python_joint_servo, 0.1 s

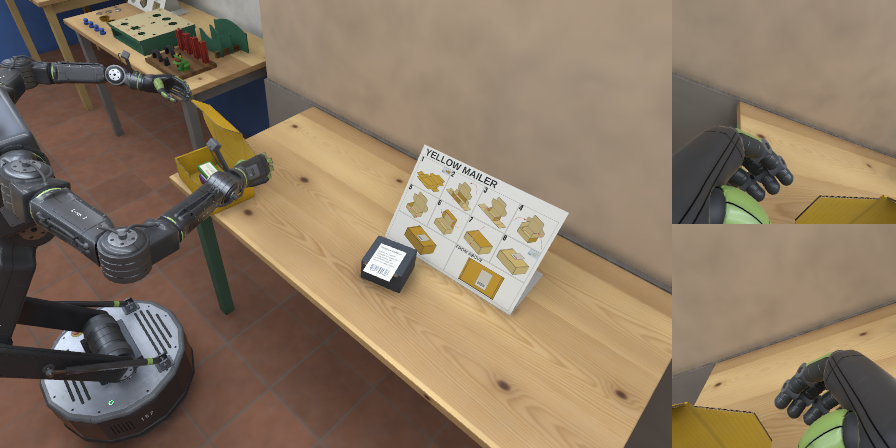R joints 72 76 -82 104 105 -13 44, 552 -265 1027, 26 82 -50, 96 -25 9, 42, tips 15 18 125, 21 75 125, 4 75 126, -13 76 121, -27 78 109. L joints 67 68 -77 99 113 -13 42, 572 217 1027, 21 -90 -38, -97 -22 0, 41, tips 15 -19 124, 21 -75 125, 4 -75 125, -12 -76 122, -27 -78 110. Torso joints 414. Base. Camera 65 -1256 1808, 46 56 -69, 78 -63 0
right.servo_j([1.257, 1.329, -1.427, 1.807, 1.839, -0.228, 0.759])
right.gripper.move(0.042)
right.move_thumb(0.015, 0.018, 0.125)
right.move_index(0.021, 0.075, 0.125)
right.move_middle(0.004, 0.075, 0.126)
right.move_ring(-0.013, 0.076, 0.121)
right.move_little(-0.027, 0.078, 0.109)
left.servo_j([1.177, 1.190, -1.344, 1.733, 1.964, -0.225, 0.741])
left.gripper.move(0.041)
left.move_thumb(0.015, -0.019, 0.124)
left.move_index(0.021, -0.075, 0.125)
left.move_middle(0.004, -0.075, 0.125)
left.move_ring(-0.012, -0.076, 0.122)
left.move_little(-0.027, -0.078, 0.110)
torso.move(0.414)
base.move(0.000, 0.000, 0.000)

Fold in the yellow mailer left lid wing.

right.servo_j([1.046, 1.254, -1.178, 1.663, 2.194, -0.318, 0.479])
left.servo_j([1.182, 1.191, -1.347, 1.735, 1.963, -0.226, 0.746])
left.move_ring(-0.012, -0.075, 0.122)
torso.move(0.413)
